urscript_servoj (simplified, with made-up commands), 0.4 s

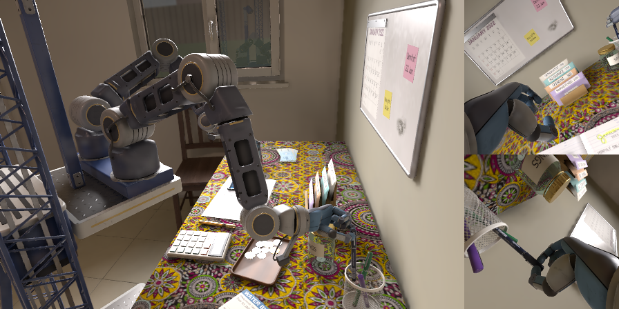R joints 82 61 -7 99 128 73 114, 369 -760 191, 25 -95 -17, 96 27 -5, 3, tips 15 26 91, 16 44 92, 5 37 55, -9 35 48. L joints 0 58 41 116 -28 -32 -9, 598 -263 179, -1 -49 -87, -57 72 -39, 18, tips 14 -18 90, 14 -61 91, 5 -37 62, -9 -34 55. Torso joints 596. Camera -190 -968 612, 65 67 -37, 70 -72 -7
right: servoj([1.4339, 1.0651, -0.1287, 1.7341, 2.2381, 1.2664, 1.9831])
right: rq_move(247)
right: set_thumb([0.015, 0.026, 0.091])
right: set_index([0.016, 0.044, 0.092])
right: set_middle([0.005, 0.037, 0.055])
right: set_ring([-0.009, 0.035, 0.048])
left: servoj([-0.0024, 1.0205, 0.7133, 2.0305, -0.4848, -0.5639, -0.1523])
left: rq_move(197)
left: set_thumb([0.014, -0.018, 0.090])
left: set_index([0.014, -0.061, 0.091])
left: set_middle([0.005, -0.037, 0.062])
left: set_ring([-0.009, -0.034, 0.055])
set_torso([0.596])

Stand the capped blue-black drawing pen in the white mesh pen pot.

right: servoj([1.4462, 1.1742, -0.1130, 1.6661, 2.2535, 1.2825, 1.9424])
right: rq_move(255)
right: set_thumb([0.015, 0.031, 0.088])
right: set_index([0.017, 0.040, 0.090])
right: set_middle([0.006, 0.037, 0.054])
right: set_ring([-0.009, 0.036, 0.048])
left: rq_move(196)
left: set_middle([0.005, -0.036, 0.062])
left: set_ring([-0.009, -0.034, 0.054])
